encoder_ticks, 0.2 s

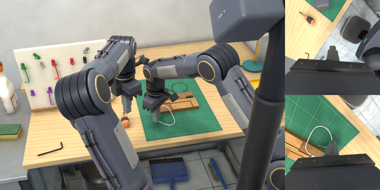R joints -39 58 -29 72 6 61 164, 547 -13 33, 0 0 -100, -55 84 0, 0. L joints -15 20 10 90 -22 80 -39, 440 128 205, 0 0 -100, -94 -34 0, 0. Torso joints 505. Camera -367 334 863, 77 -25 -59, -34 -94 -4
1609,2703,1720,2869,2118,2744,3916,0,1879,2276,2164,3071,1795,2957,1599,0,505

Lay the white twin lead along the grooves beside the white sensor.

1604,2635,1745,2884,2073,2790,3781,0,1878,2275,2164,3071,1795,2958,1599,0,504
